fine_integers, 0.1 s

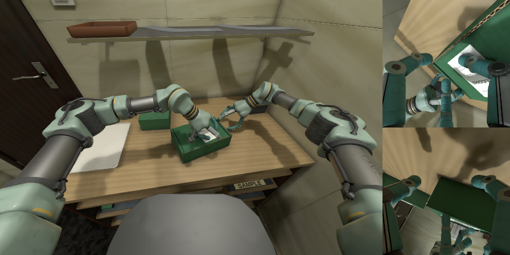R 649 -181 61, 5 66 -75, -100 1 -6, 90, tips 0 -52 146, 45 26 146, -47 26 146. L 500 -99 108, 6 -62 -78, -5 78 -62, 49, tips 0 30 146, 29 -16 147, -29 -17 147. Base. Head 0 43. Camera 107 -1 518, 73 0 -68, 0 -100 0
64918,-18099,6064,-17935,17691,6196,8965,0,-5226,14638,4536,2583,14644,-4711,2644,14637,50002,-9916,10818,-1085,29249,-10238,4853,0,3036,14573,2876,-1636,14685,-2883,-1677,14696,0,0,0,12,7511

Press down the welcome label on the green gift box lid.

64982,-18154,5390,-18085,17786,5981,7505,0,-5231,14636,4572,2593,14645,-3267,2546,14639,49657,-9295,10076,-1242,29356,-10112,6253,0,5189,14872,2881,-1610,14650,-2894,-1639,14714,-6,-1,-1,7,7511
